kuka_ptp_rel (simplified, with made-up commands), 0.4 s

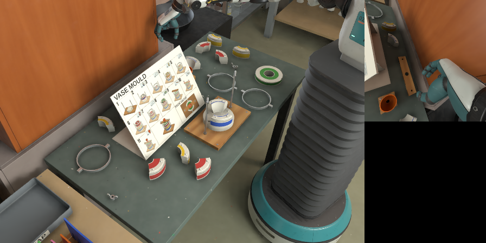R joints 7 71 74 62 -61 19, 409 -693 239, -5 8 -100, 85 -52 -8, 48, tips 15 15 124, 24 78 125, 7 78 125, -10 40 66, -21 39 60. Torso joints 444. Base. Camera 1209 463 1148, -42 -55 -72, -80 60 0

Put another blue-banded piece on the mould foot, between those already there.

PTP_REL {A1 1.39, A2 -3.48, A3 -3.16, A4 -5.67, A5 -8.11, A6 21.41}
GRIP(48.2)
